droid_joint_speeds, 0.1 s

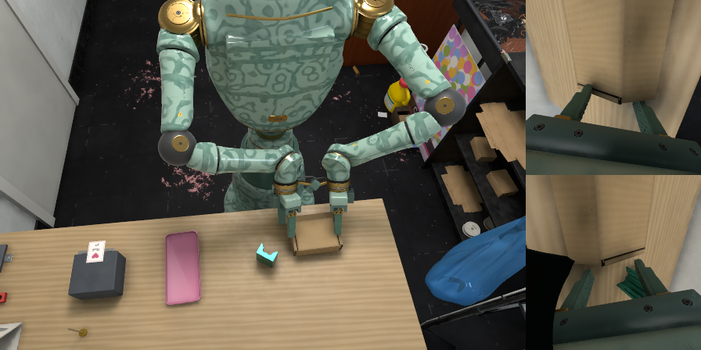R joints 72 11 -109 98 56 -94 30, 457 -9 55, 59 -2 -81, 79 23 57, 65. L joints 82 30 -125 110 44 -77 30, 458 147 41, 58 1 -81, -79 22 -57, 65. Torso joints 422. Base. Camera 835 -124 1046, -49 6 -87, 11 99 0

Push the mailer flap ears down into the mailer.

[0.03, 0.36, 0.03, 0.56, -0.51, -0.40, 0.71, 0.58, 0.09, 0.06, -0.01, 0.05, 0.12, 0.12, -0.14, 0.41, 0.000, 0.000, 0.000, 0.00]
